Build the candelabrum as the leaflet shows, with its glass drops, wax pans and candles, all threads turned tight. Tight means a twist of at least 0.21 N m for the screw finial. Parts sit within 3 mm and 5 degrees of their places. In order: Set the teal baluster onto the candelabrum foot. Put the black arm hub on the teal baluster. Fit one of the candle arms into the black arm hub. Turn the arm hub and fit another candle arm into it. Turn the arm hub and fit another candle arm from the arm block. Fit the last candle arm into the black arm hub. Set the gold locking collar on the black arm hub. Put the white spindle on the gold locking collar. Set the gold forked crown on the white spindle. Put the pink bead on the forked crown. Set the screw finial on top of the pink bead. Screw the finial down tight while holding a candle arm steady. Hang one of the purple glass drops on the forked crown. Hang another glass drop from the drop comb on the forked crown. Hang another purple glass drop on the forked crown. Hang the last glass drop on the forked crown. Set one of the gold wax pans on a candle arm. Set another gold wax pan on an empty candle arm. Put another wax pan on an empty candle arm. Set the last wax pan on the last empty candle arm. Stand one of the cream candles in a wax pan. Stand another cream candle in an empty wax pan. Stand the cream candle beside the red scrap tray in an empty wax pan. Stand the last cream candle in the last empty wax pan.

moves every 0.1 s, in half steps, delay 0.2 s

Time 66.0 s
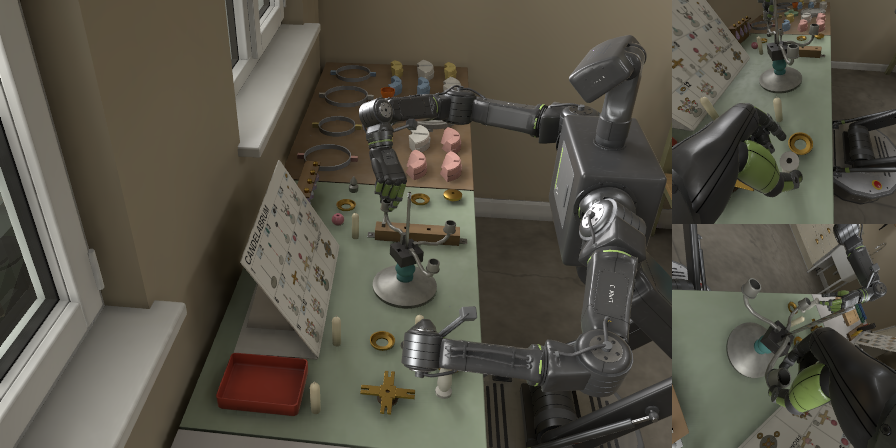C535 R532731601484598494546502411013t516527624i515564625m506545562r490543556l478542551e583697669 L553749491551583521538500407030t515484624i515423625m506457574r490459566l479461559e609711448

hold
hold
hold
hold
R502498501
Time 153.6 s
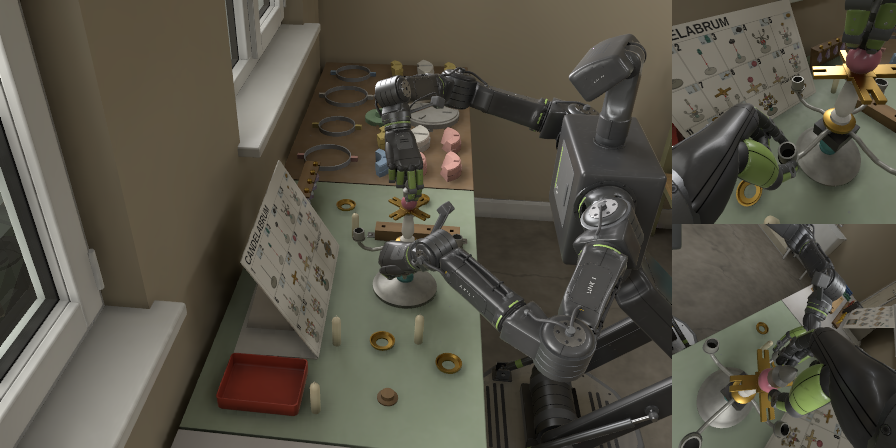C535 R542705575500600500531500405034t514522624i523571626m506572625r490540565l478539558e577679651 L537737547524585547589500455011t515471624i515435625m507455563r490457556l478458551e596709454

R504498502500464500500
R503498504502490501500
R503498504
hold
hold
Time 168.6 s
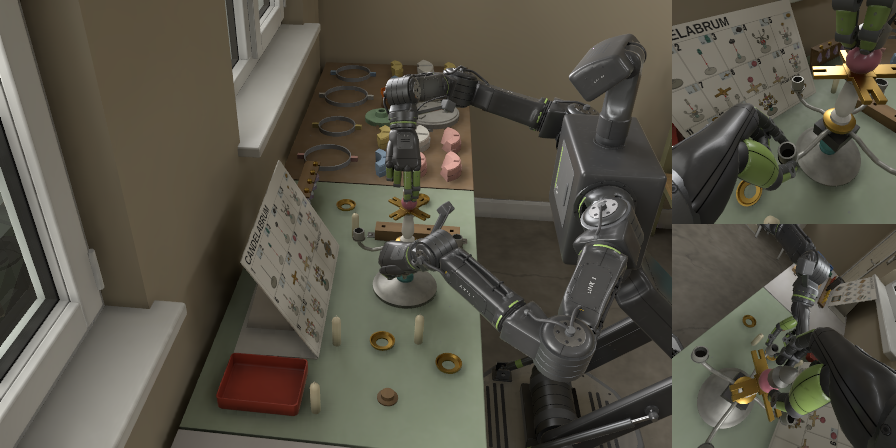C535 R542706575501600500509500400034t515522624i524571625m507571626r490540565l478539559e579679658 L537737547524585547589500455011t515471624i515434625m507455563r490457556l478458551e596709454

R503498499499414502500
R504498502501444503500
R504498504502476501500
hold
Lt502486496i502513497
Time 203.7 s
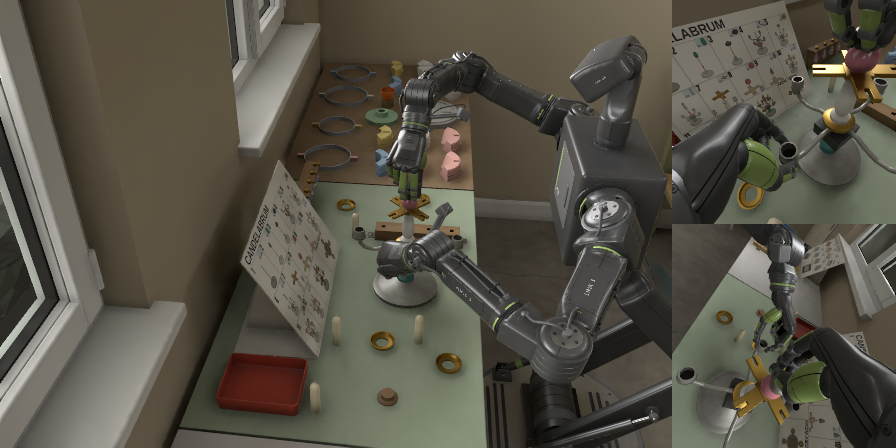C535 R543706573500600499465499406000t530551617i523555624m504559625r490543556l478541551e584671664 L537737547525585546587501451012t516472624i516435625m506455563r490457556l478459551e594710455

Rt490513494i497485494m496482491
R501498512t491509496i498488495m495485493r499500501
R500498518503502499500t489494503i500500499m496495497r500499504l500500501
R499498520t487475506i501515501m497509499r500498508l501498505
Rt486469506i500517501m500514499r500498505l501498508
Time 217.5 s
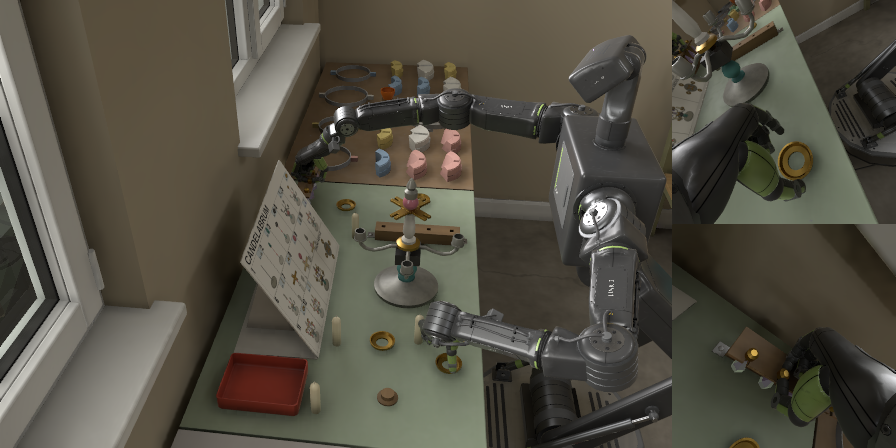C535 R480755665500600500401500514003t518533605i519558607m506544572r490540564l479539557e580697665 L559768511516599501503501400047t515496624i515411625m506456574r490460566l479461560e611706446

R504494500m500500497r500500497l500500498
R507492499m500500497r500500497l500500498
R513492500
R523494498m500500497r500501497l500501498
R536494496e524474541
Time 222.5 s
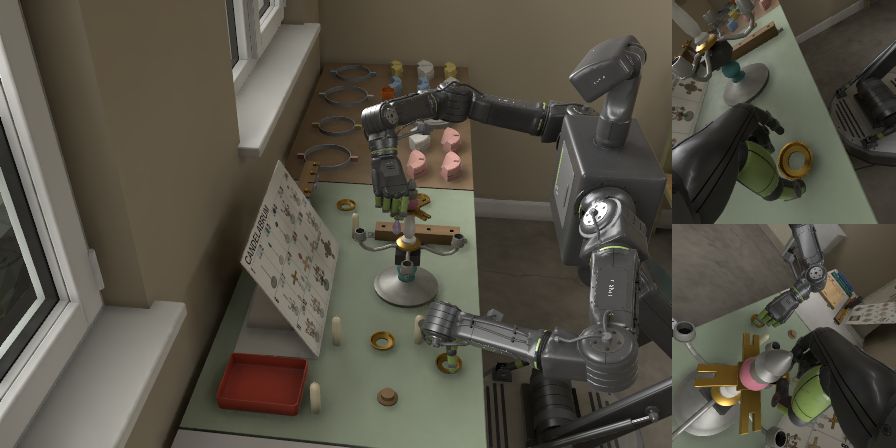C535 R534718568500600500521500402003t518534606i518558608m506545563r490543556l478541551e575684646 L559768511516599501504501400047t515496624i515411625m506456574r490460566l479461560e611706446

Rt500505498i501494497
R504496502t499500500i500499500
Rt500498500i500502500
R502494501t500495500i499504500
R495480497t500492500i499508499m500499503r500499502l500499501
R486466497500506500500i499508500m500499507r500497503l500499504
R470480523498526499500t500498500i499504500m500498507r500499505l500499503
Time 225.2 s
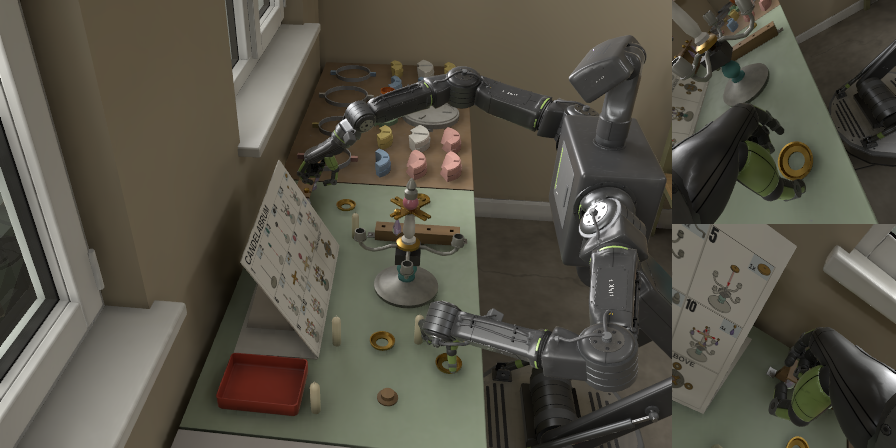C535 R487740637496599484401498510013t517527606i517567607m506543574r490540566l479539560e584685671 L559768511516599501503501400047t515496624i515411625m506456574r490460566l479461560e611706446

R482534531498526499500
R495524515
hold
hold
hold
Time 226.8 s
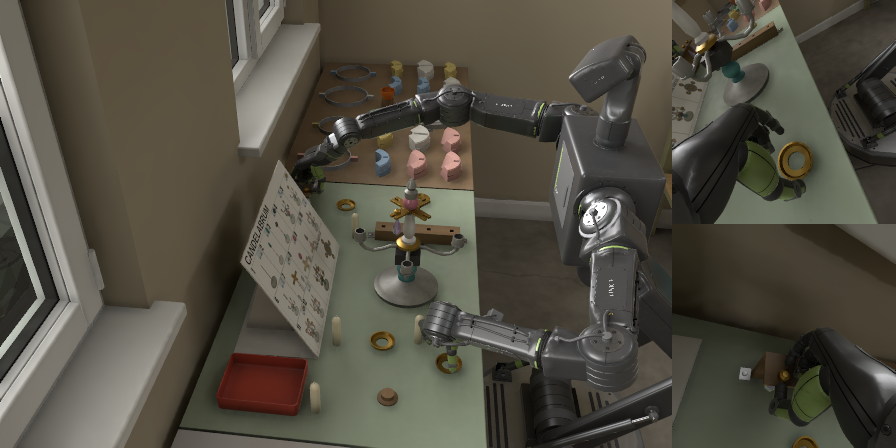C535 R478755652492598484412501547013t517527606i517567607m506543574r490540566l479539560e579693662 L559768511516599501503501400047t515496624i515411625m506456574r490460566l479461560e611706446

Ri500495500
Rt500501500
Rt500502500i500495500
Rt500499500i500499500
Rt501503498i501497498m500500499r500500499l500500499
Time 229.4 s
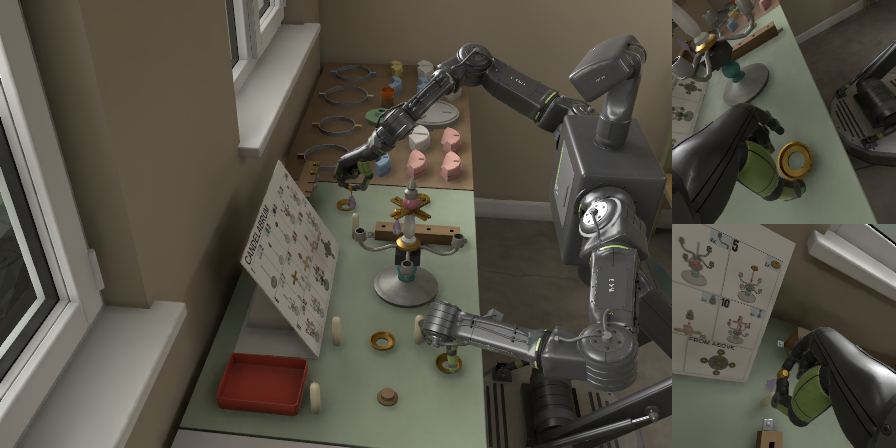C535 R511734621493598484409500542003t518533606i518558608m507545563r490543556l478542551e590670674 L559768511516599501503501400047t515496624i515411625m506456574r490460566l479461560e611706446

R565448425498494499500t501511495i502488494e502462474
R567452429500494500500e504460470
R576456433501494498500e507462472
R589464444499494497500t500510495i502490494e512464481
R598474457498494499500t500509496m500501500e518466491
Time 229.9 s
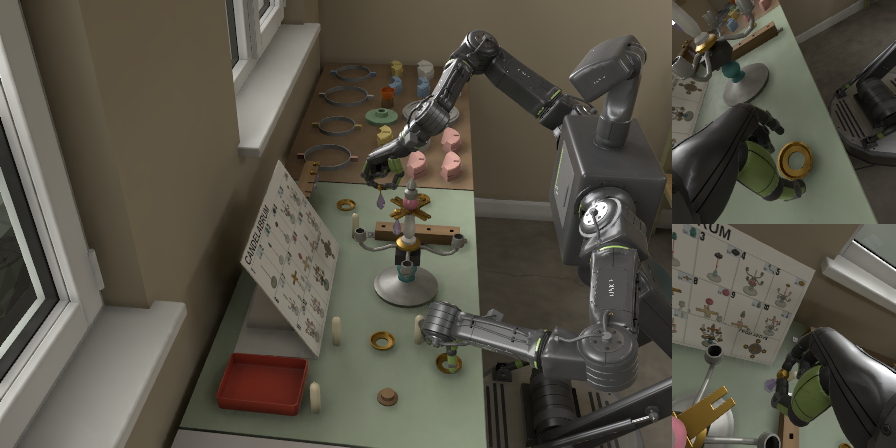C535 R529721600493599484407500537003t518533606i518558608m507545563r490543556l478542551e591659667 L559768511516599501503501400047t515496624i515411625m506456574r490460566l479461560e611706446

R605484475500494500500t501510496e521470499
R603494483500494500500t501511495i502489493e521474499
R573500481
R536504473
R507506477499498497500t501509496i502490494
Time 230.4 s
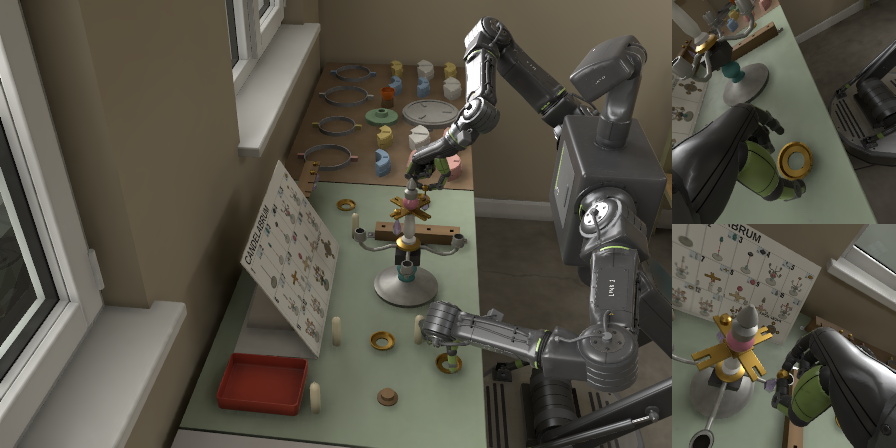C535 R555716591494599484405499532003t517533607i518558608m507545563r490543556l478542551e596650665 L560768511516599501503501400047t515496624i515411625m506456574r490460566l479461560e611706446

R493504487t501506497i502493496
Rt500505498i501494497
R499498502
hold
hold
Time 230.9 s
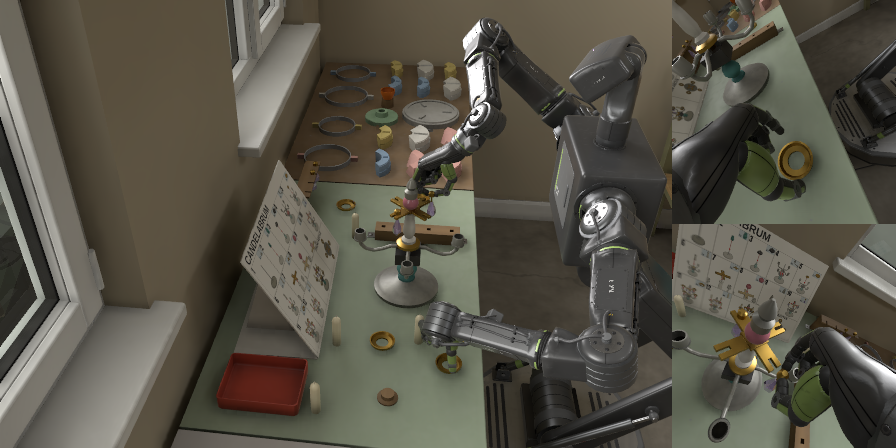C535 R556718587495599484405501531004t517533607i518558608m507545563r490543556l478542551e595649661 L559768511516599501504501400047t515496624i515411625m506456574r490460566l479461560e611707446

R496498496
R490498493
R488498492
R492498494
R494498495
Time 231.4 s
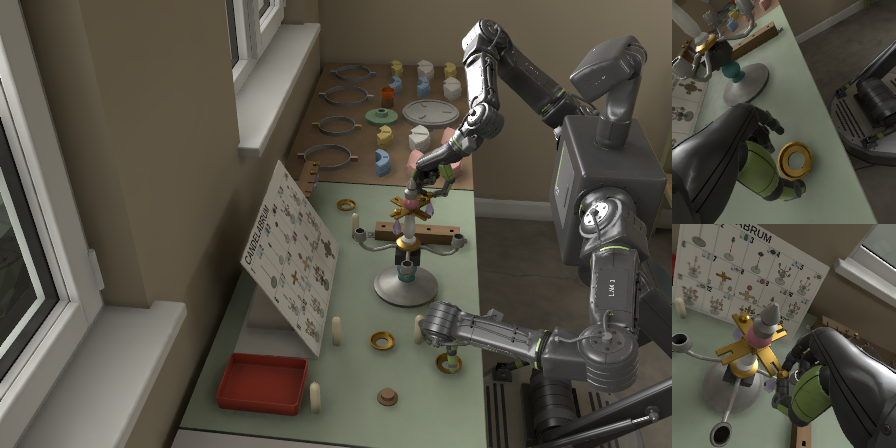C535 R555718585495599484405501531004t517533607i518558608m507545563r490543556l478542551e594650660 L559768511516599501503501400047t515496624i515411625m506456574r490460566l479461560e611707446

R494498495
R492498494
R491500491
R493500492
R496500496
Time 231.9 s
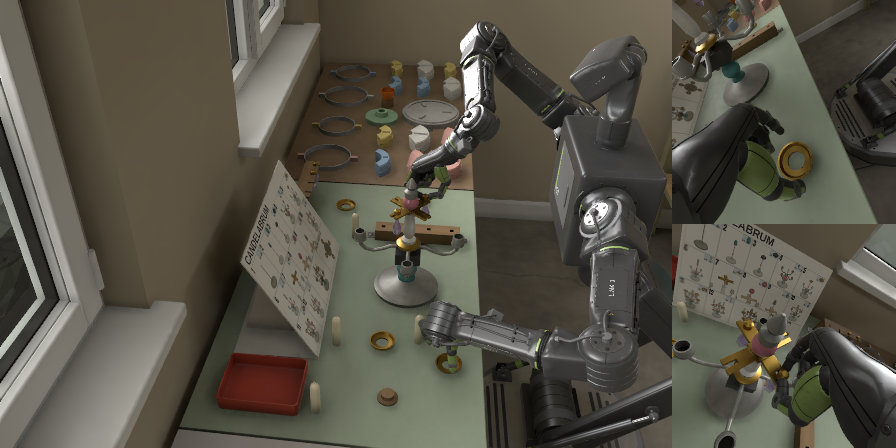C535 R552718584495599484405501531004t517533607i518558608m507545563r490543556l478542551e592650658 L560768511516599501503501400047t515496624i515411625m506456574r490460566l479461560e611707446

R498500499
R502502501
hold
hold
hold
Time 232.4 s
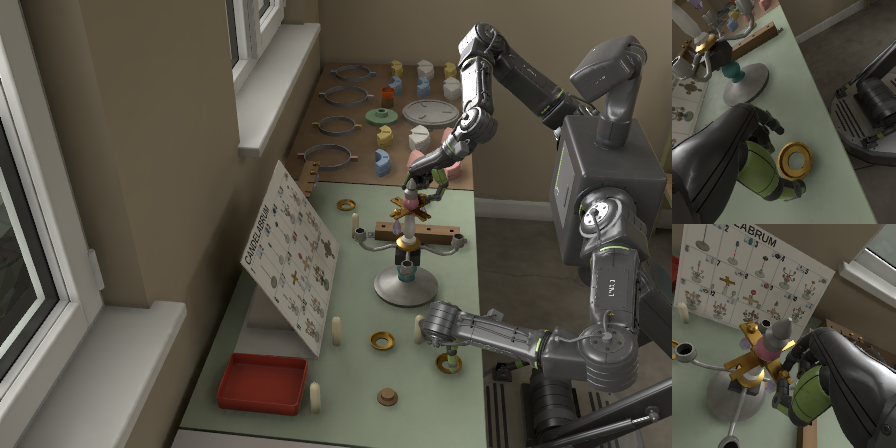C535 R551718582495599483405501531004t517533607i518558608m507545563r490543556l478542551e591651656 L560768511516599501503501400047t515496624i515411625m506456574r490460566l479461560e611707446

Rt501502499i501497498
R501498503t501500500i500499500
Rt500498500i500502500
R501494503t499495501i499504500
R507478508t499492499i499509499m500499503r500499502l500499501
R511464519m500499506r500497503l501497503
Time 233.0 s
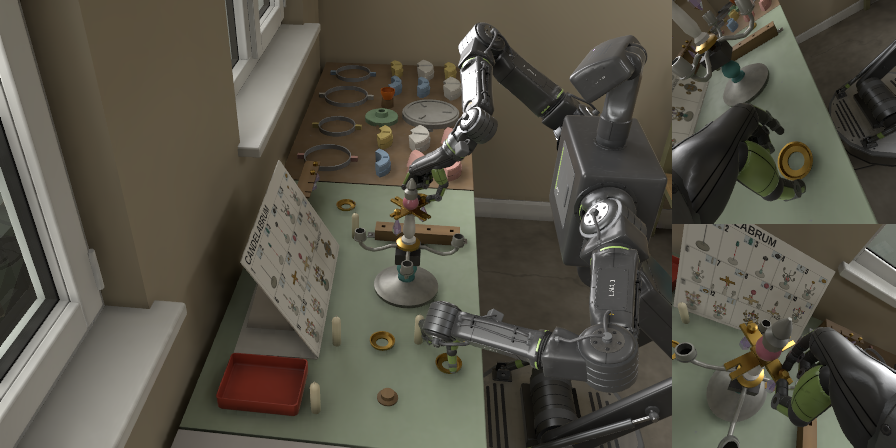C535 R551718582495599483405501531005t517532607i518559609m507545563r490543556l478542551e591651656 L560768511516599501503501400047t515496624i515411625m506456574r490460566l479461560e611707446

R491468549500504500500t501498499r500498506l500499504e526492538
R466480577500506500500t501501500i500501500m500500506r500499504l500499503e526506556
R450492591500508500500m500499505r500500503l501499506e521520560
R444500593500508500500i500499500m500499505r500500502e519526556
R442508592500508500500r500500502e517530551
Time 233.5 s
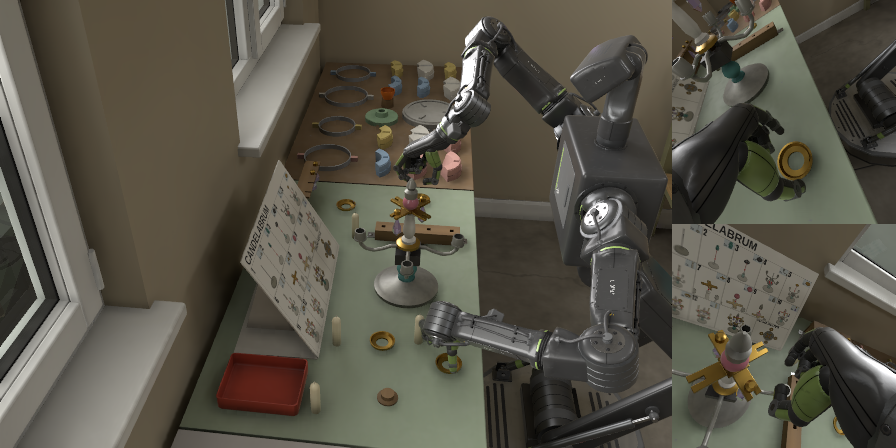C535 R546712594495599484406501534015t517526606i517568608m507544570r490540561l478540555e596650665 L560768511516599501503501400047t515496624i515411625m506456574r490460566l479461560e611706446

R443512590502508501500r500500502e513530545
R446520589502508501500r500500502e511530539
R447524587499508502500r500500502e510532534
R447530587499510502500r500500502e508532529
R448534586501510503500
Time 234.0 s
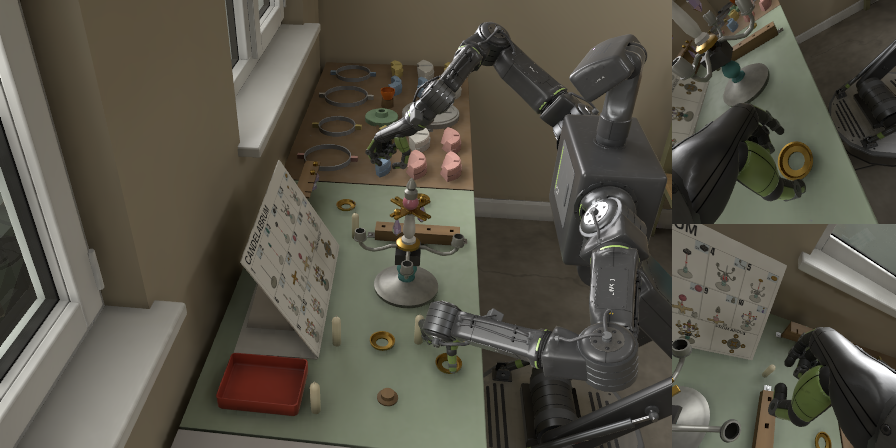C535 R530716618494599484409501541014t517527606i517567608m507543574r490540564l479539559e601658678 L559768511516599501503501400047t515496624i515411625m506456574r490460566l479461560e611706446

R448534586502508501500
R448534586500508500500
R448534586499508502500
R448534586499508502500
R448534586500508500500e490526502
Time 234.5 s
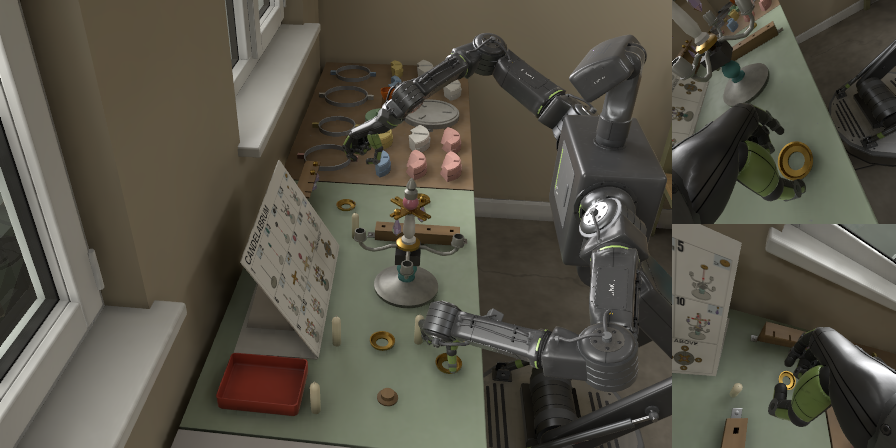C535 R515725641493599484412501548014t517527606i517567608m507543574r490540566l479539559e602667685 L559768511516599501503501400047t515496624i515411625m506456574r490460566l479461560e611706446

R449534584502508501500e485522495
R447534583501510503500
R449534584501510503500
R448534586501508503500
R447534583499508502500
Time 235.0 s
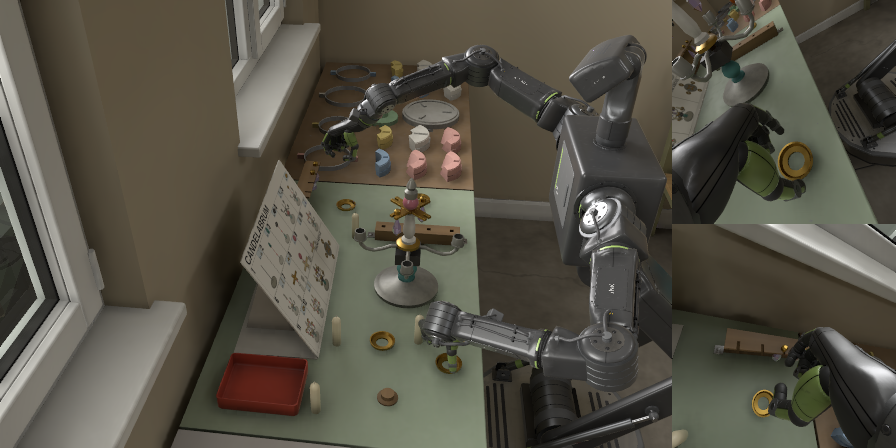C535 R500735664491598485416501555014t517527606i517567608m507543574r490540566l479539559e598675685 L560768511516599501503501400047t515496624i515411625m506456574r490460566l479461560e611706446

R449532579500508500500
R451530574502508501500
R462534557501506503500
R477536536
R490524515
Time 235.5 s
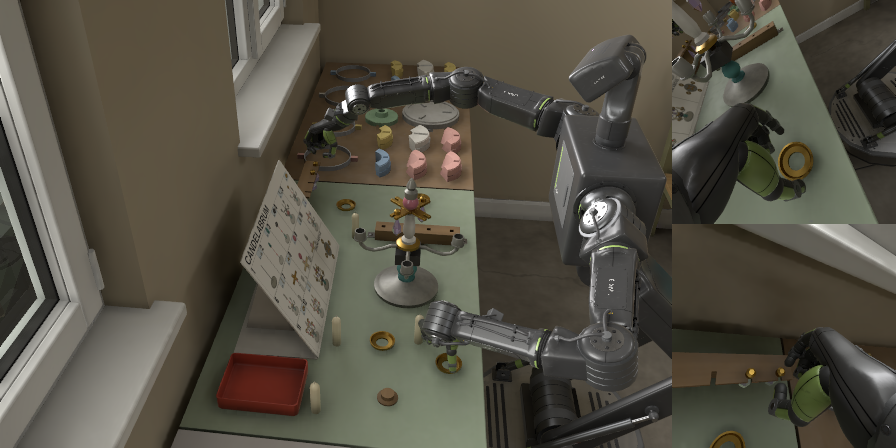C535 R486745686490599486420501560014t517527606i517567608m507543574r490540566l479539559e589688678 L559768511516599501503501400047t515496624i515411625m506456574r490460566l479461560e611706446

R498508504
hold
R503498499500502500500
hold
hold
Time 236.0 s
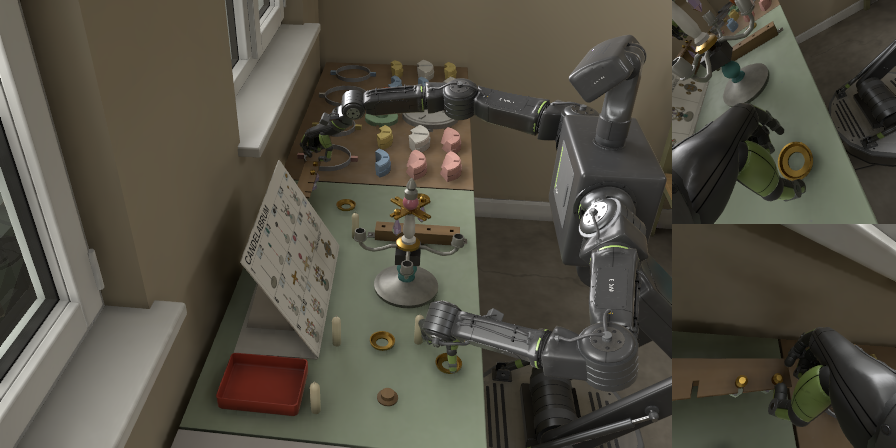C535 R484750689489598486421500561014t517526606i517567608m507543574r490540566l479539559e585694673 L560768511516599501503501400047t515496624i515411625m506456574r490460566l479461560e611706446

R502508501
R503520499
R503522499
R502516501
R502508501
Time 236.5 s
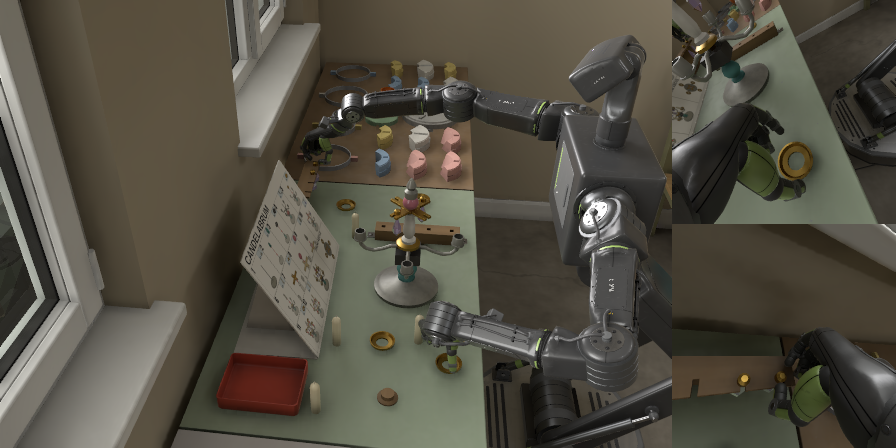C535 R483752689489598486421500562014t517527606i517567608m507543574r490540566l479539559e584695672 L560768511516599501503501400047t515496624i515411625m506456574r490460566l479461560e611706446

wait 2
R503500499t500503500i500497500
Rt500505500i501495500
hold
Ri500495500
Rt500502500i500495500
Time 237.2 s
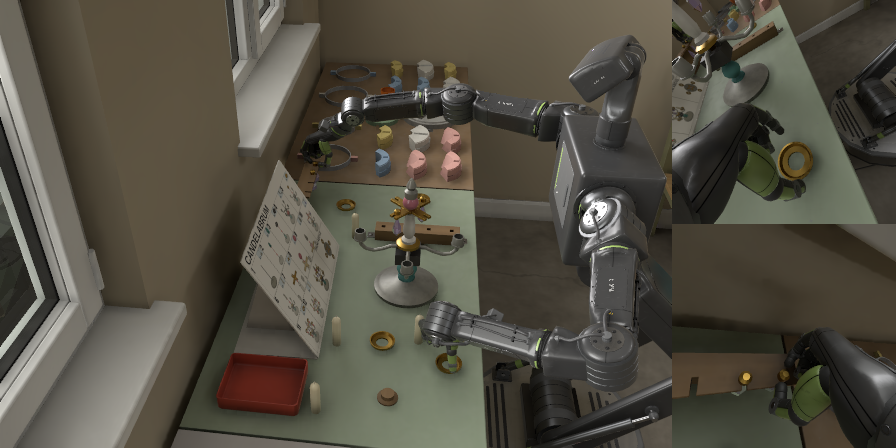C535 R483755689489598486421500562011t517528606i518565608m507543574r490540566l479539559e584697672 L560768511516599501503501400047t515496624i515411625m506456574r490460566l479461560e611706446

Rt500502500i500495500
Rt500497500i500495500
Rt501502499i501497499m500500499r500500499
Rt501507497i501495497m500500497r500500497l500500498
Rt501512495i501493495l501500497
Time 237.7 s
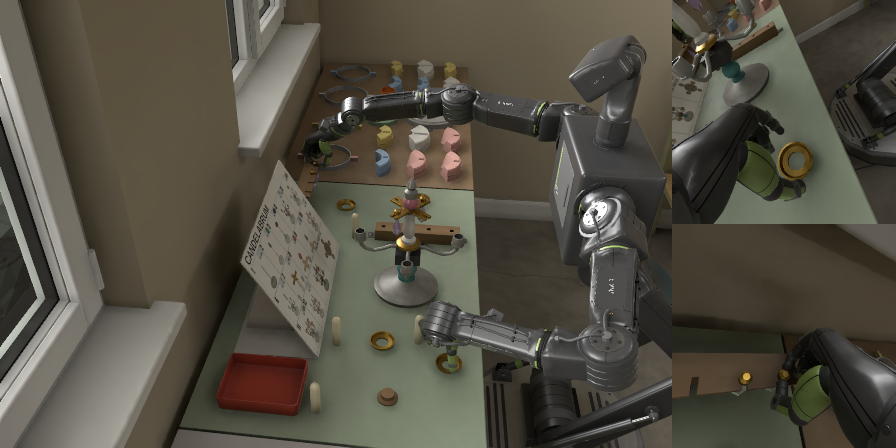C535 R483755689489598486421500562004t517532606i518559608m507543574r490540566l479539559e584697672 L559768511516599501503501400047t515496624i515411625m506456574r490460566l479461560e611706446

R503498499t501510495m500500497r500500497
R504496502t501511496i502489495m500500497r500500497l501501497
R504494500m500500497r500500497
R507492499i502489494m500500497r500500497l500500498
R515492501t501510495m500500497r500500497l500500498e512482520 Le500502500
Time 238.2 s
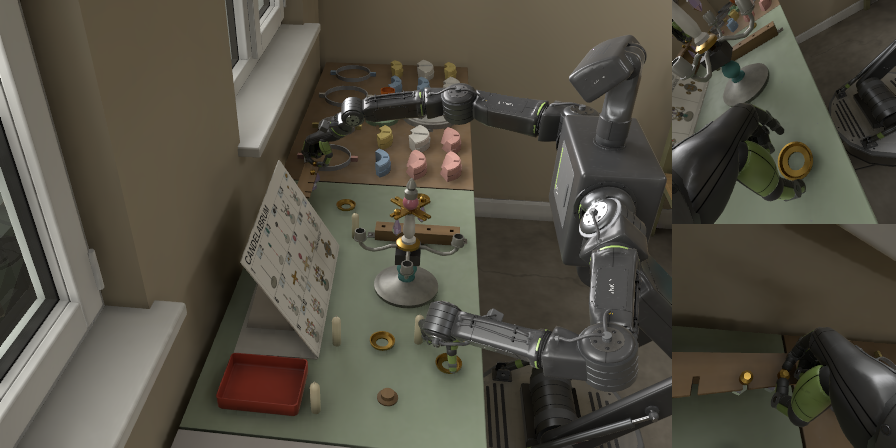C535 R483755689489598486421500561003t518533606i518559608m507543570r490540562l479539556e584697672 L559768511516599501503501400047t515496624i515411625m506456574r490460566l479461560e611706446

R523492498
R536494496m500500497r500501498l500501498
R543494490500498500500
R538488474500492500500
R529478452498482499500m500501498r499501499l500501499
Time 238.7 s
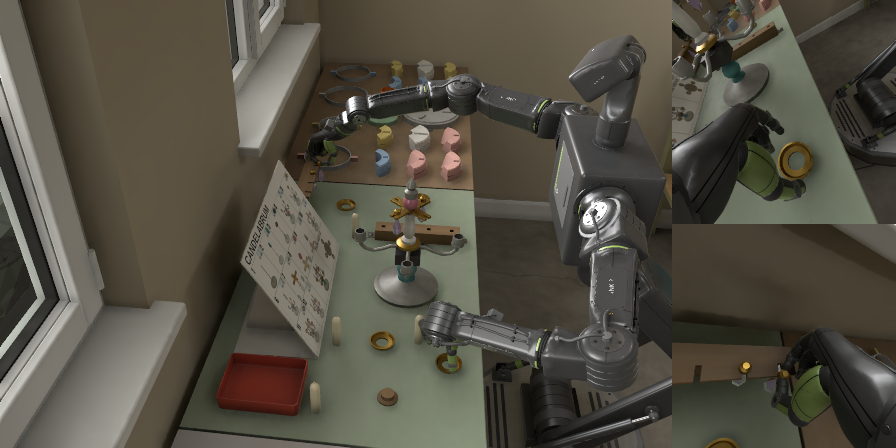C535 R488754688489598486421500562003t518533606i518558608m507543566r490540558l479540553e589692679 L559768511516599501504501400047t515496624i515411625m506456574r490460566l479461560e611706446

R529468429498472499500e523470521
R533462412500466500500
R538460403500464500500m500501500r500501499l500501499
R538460403500464500500
R536458402498464499500e512476504
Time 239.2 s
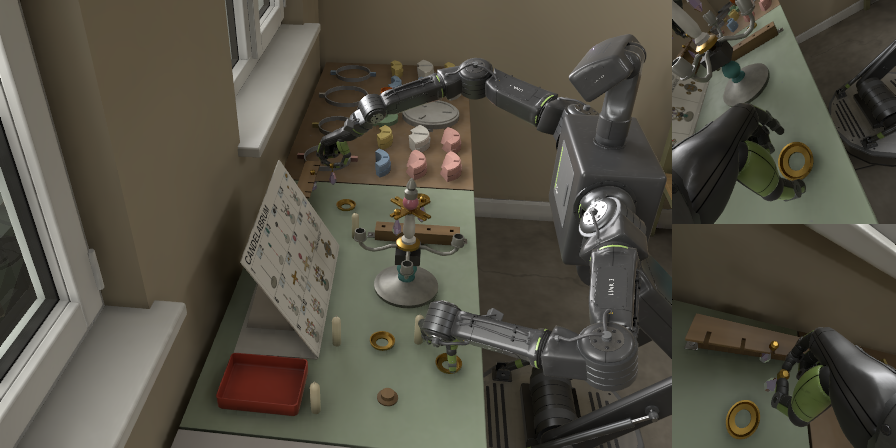C535 R496749676491598484412500548003t518533606i518558608m507544563r490541557l478541552e597684687 L559768511516599501503501400047t515496624i515411625m506456574r490460566l479461560e611706446

R536458402498464499500e507476499
R538460403498462499500e504480497
R537458404498462499500
R538458403500464500500
R538460403500464500500
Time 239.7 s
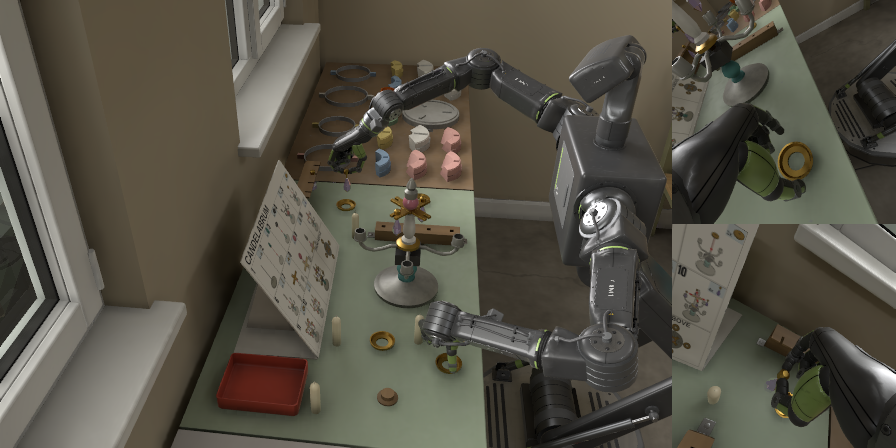C535 R507737646498598483401500513003t518533606i518558608m507545563r490542556l478542551e600678688 L559768511516599501503501400047t515496624i515411625m506456574r490460566l479461560e611707446

R537460404498464499500
R537460404498464499500e484482478
R538460403500464500500e480478472
R536458402500464500500e478482469
R538458403498464499500e475486465
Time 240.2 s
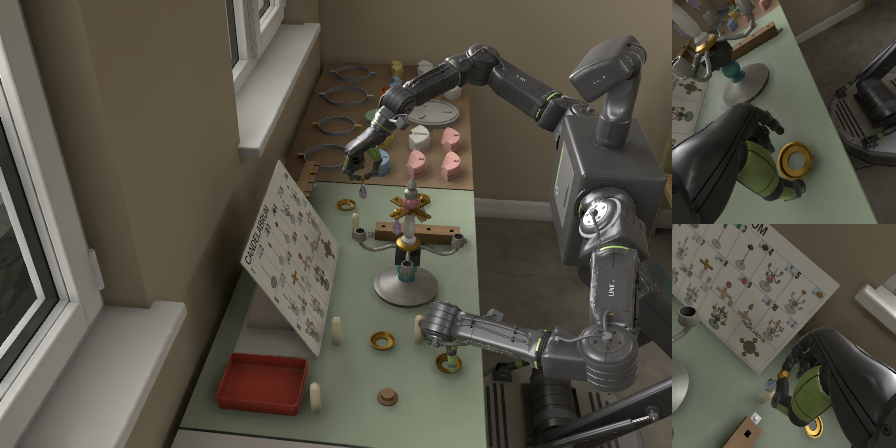C535 R517727620504598483402500479003t518533606i518558608m507545563r490542556l478542551e598674684 L559768511516599501503501400047t515496624i515411625m506456574r490460566l479461560e611707446

R538462407498464499500e472488461
R539476419500474500500
R537490436500484500500
R529498461
R516500481497498501500
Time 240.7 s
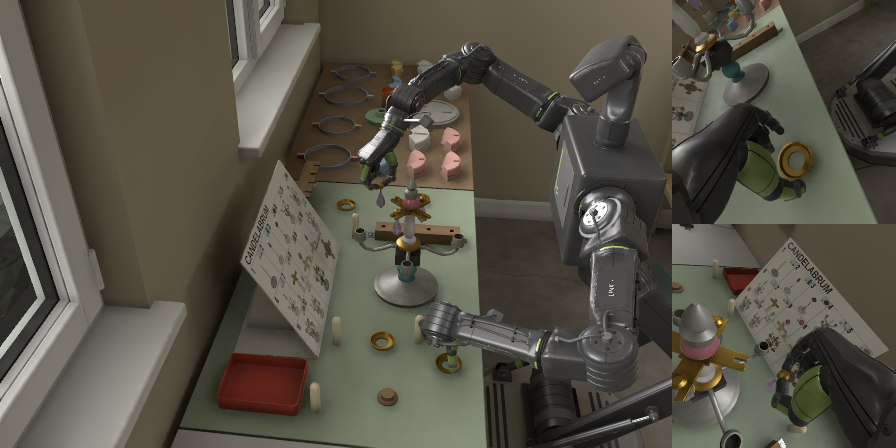C535 R528717594509598485414501450003t518533606i518558608m507545563r490542556l478542551e592669675 L559768511516599501503501400047t515496624i515411625m506456574r490460566l479461560e611706446

R507500495
R504498500
hold
hold
R506496496
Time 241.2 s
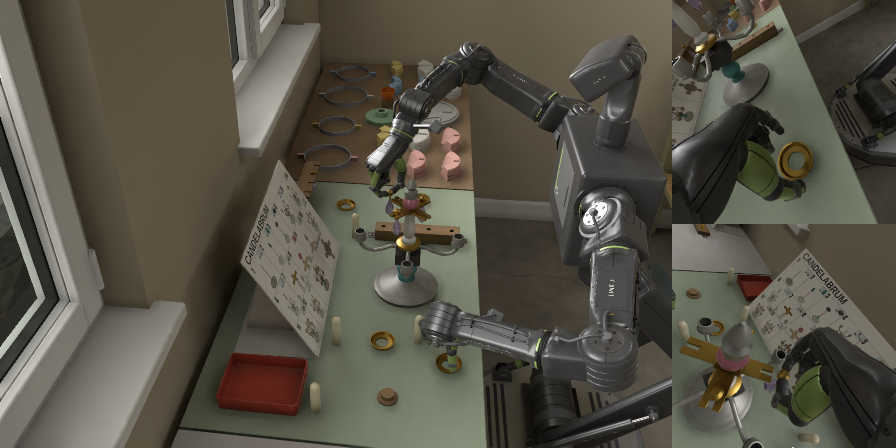C535 R532718588510598485415500447003t518533606i518558608m507545563r490542556l478542551e590669673 L559768511516599501503501400047t515496624i515411625m506456574r490460566l479461560e611707446

R512496490
R513498488
R511498492
R510498494
R510498494
R511500492
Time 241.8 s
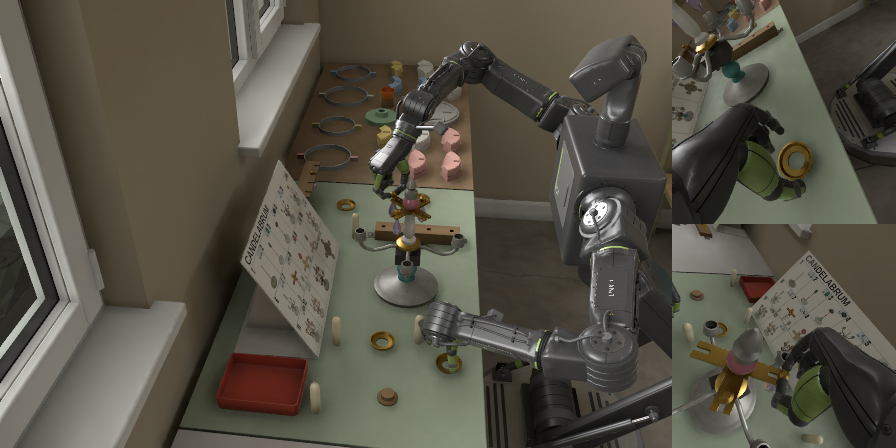C535 R533717586510598485415500447003t518533606i518558608m507545563r490542556l478542551e590668672 L559768511516599501503501400047t515496624i515411625m506456574r490460566l479461560e611707446

R512500490
R511500492
R507500495
R505500498
R504502500
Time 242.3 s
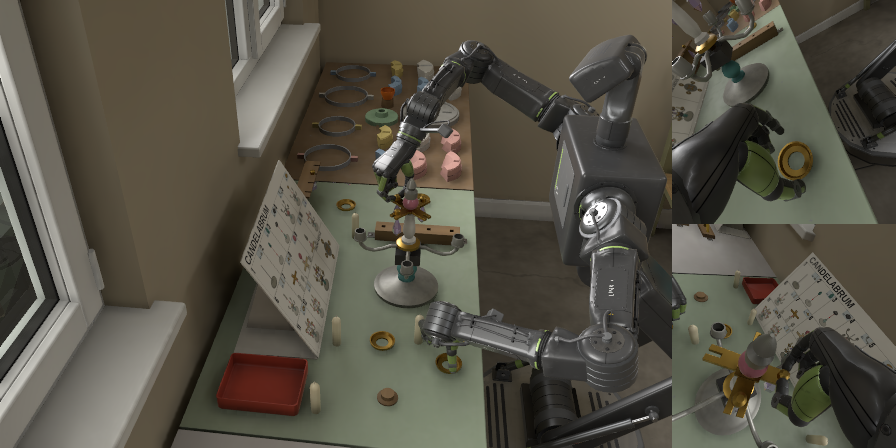C535 R536718583510598485415500447003t518533606i518558608m507545563r490542556l478542551e590667671 L559768511516599501503501400047t515496624i515411625m506456574r490460566l479461560e611707446

hold
hold
Rt501507497i502491495r500501500 L501514498
R504498500t500502499i500497499 L501528498
Rt500499500i500501500r500499500 L503526499
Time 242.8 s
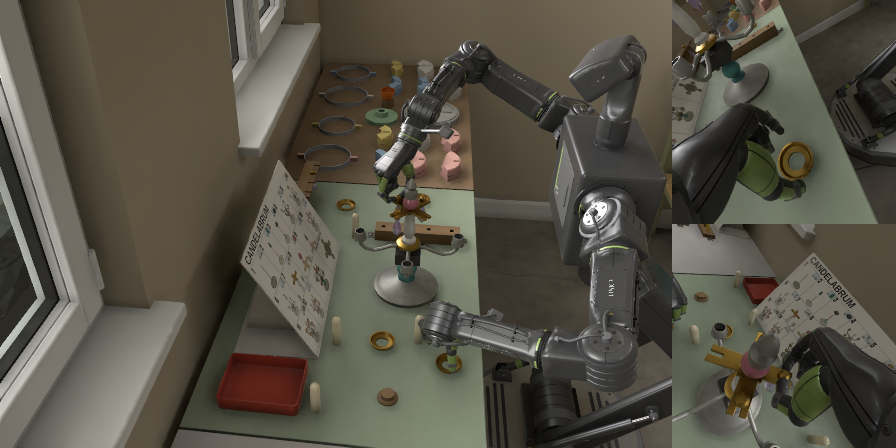C535 R536718583509598485415500447003t517533606i518558608m507545563r490542556l478542551e590667671 L559768511516599501503501400047t515496624i515411625m506456574r490460566l479461560e611707446

R501496503t500496500i500503500r500499500 L502516501
R493484514t500494500i499505499e505492503 L502506501
R480472530502500501500t500492500i499509499m500499505r500499504l500498504
R464476558507504504500t500497500i499506500m500500506l500499503
R452488581513506505500m500500506r500499507l501498506 L501498503
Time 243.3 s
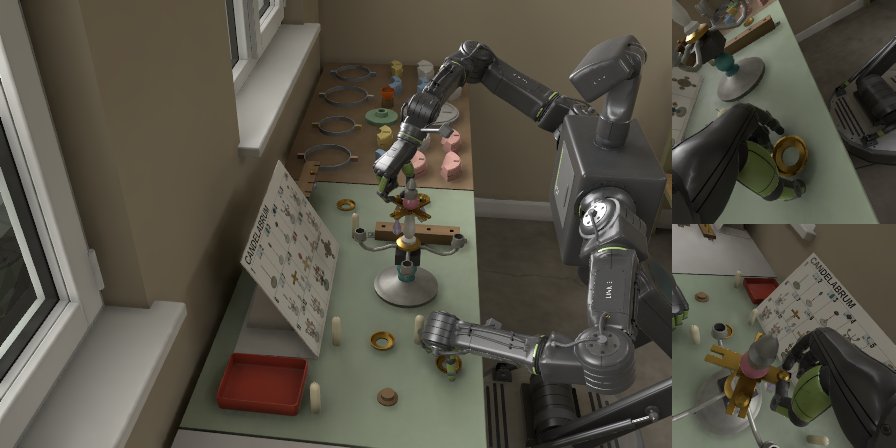C535 R535717584510598485415500447009t517530606i518561608m507545563r490542556l478542551e590666671 L559774510516599501503501400047t515496624i515411625m506456574r490460566l479461560e611708447

R449502593519508507500m499500506l500500503
R450510595521508508500r500500504l500500503e509502513
R450514594522510509500m500499504r500500502l500500502e509498509
R450514594524510510500m500500501r500500502e505500507 Le498494499
R451516592524510510500m500500501e504504506
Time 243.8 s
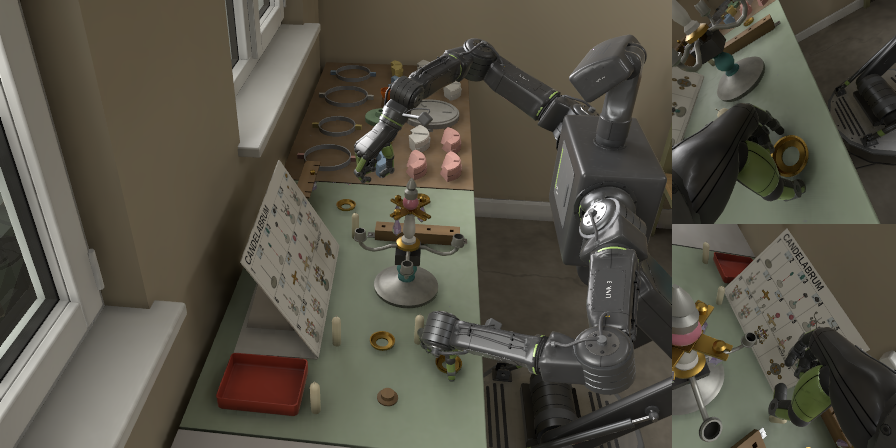C535 R523716604505600497413503451014t517526606i517568608m506544572r490540564l478540557e593667676 L559774510516599501503501400047t515496624i515411625m506456574r490460566l479461560e611709447

R451520592521510511500l501500501e500506504
R453526593522510509500
R453530593524510510500l500499501
R452534590524510510500l500499501
R453538588522510509500
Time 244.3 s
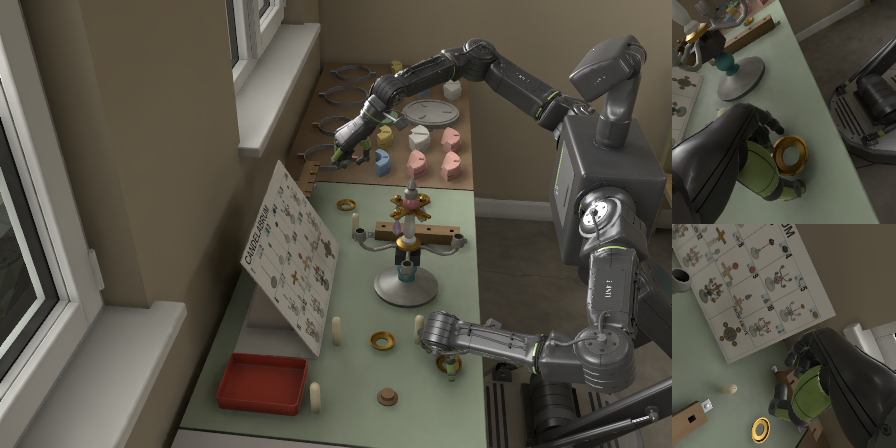C535 R508721630497598518408504461014t517527606i517568608m506544574r490540566l479540559e594668677 L559774510516599501504501400047t515496624i515411625m506456574r490460566l479461560e610708447

R454540587521510511500e488518494
R455544585523508512500
R455546585524508510500
R455548585522510509500
R455548585521510511500
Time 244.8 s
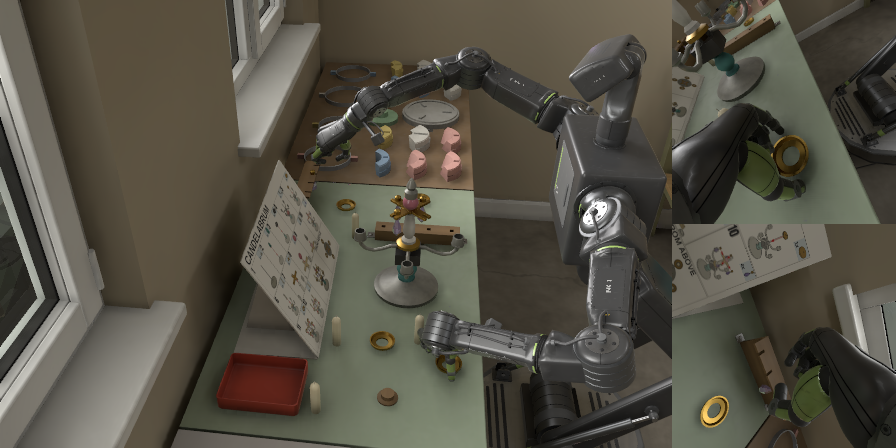C535 R494732655491592539405503470014t517527606i517568608m506544574r490540566l479539560e590674676 L559774510516599501503501400047t515496624i515411625m506456574r490460566l479461560e610708447

R459548582521508511500
R469546561516506508500
R482542536511504505500e482530478
R493526514
hold
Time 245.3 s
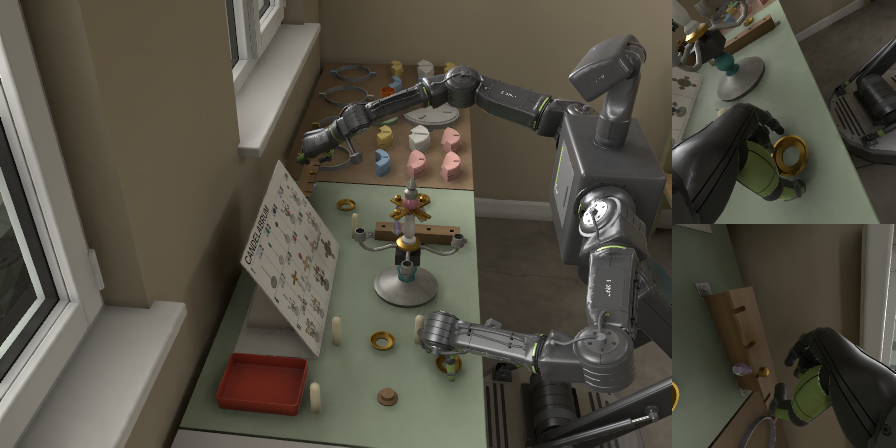C535 R483744676488582556403501478014t517527606i517568608m506544574r490540566l479539560e584686671 L559774510516599501503501400047t515496624i515411625m506456574r490460566l479461560e610708447

hold
hold
R500510500
R500524500
R503524499
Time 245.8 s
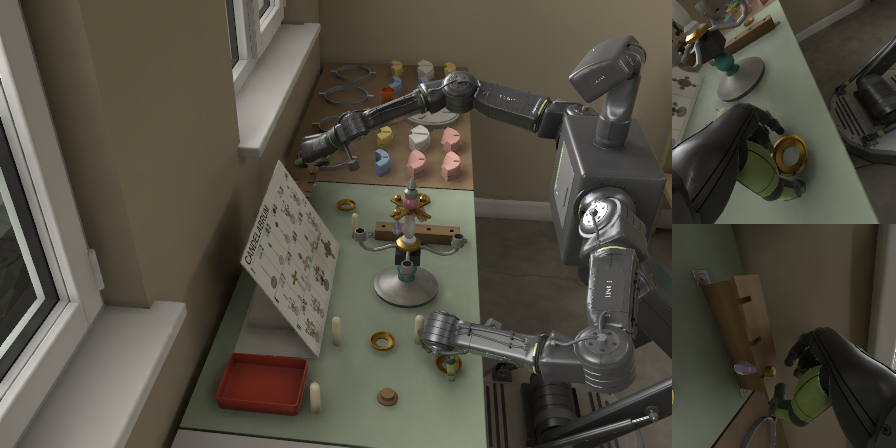C535 R481748678488580558402500479014t517527606i517568608m506544574r490540566l479539560e583687670 L559774510516599501503501400047t515496624i515411625m506456574r490460566l479461560e611708447

R502514501
R504504502
R504500502
hold
hold
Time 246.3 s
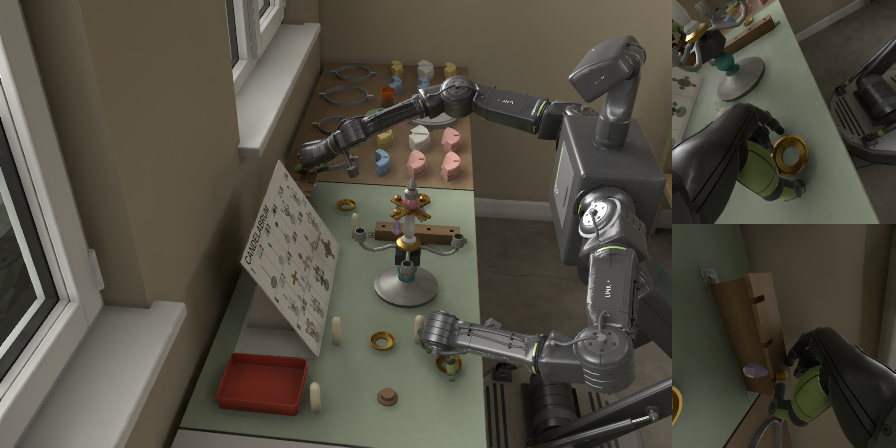C535 R481753678487580558402500479014t517527606i517568608m506544574r490540566l479539560e582690669 L559774510516599501503501400047t515496624i515411625m506456574r490460566l479461560e610708447

R502500501t500505500i501495500
R502502501
Ri501494500
Ri500495500
Rt500501500i500495500
Rt500501500i500495500
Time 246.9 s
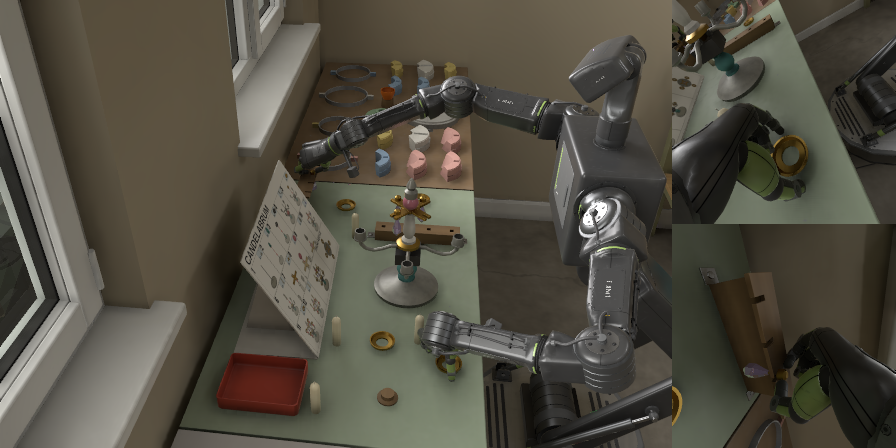C535 R481753678487580558402500479008t517531606i518564608m506544574r490540566l479539560e582690669 L559774510516599501503501400047t515496624i515411625m506456574r490460566l479461560e611708447

Rt500503500i501495500
Rt500500499i500498499
R504502502t501505497i501495496m500500498r500500498l500500498
Rt502509495i502491494m500500497r500500497l501500497
R504498502t501510495i502491495m500500497
